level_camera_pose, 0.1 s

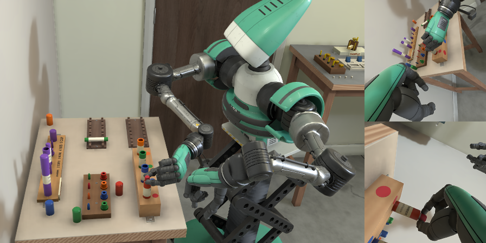R -28 735 906, -94 27 -21, 20 -6 -98, 4, tips 15 33 124, 16 61 125, 7 45 63, -10 43 56, -22 42 51. L 103 656 714, -14 98 -11, 66 1 -75, 14, tips 15 -26 125, 15 -67 126, 6 -43 74, -10 -40 66, -22 -39 59. Base. Camera 843, 5 51 86, 100 -9 0
R493684476406527479520494402004t500500500i500500500m500500500r500500500l500500500 L526664428486598489566501425014t500500500i500500500m500500500r500500500l500500500 B500500500

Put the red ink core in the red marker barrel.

R493682477406528479520494402006t501500500i501500500r500499500l501499501 L526664429486598489566501425014t499500500m500500501
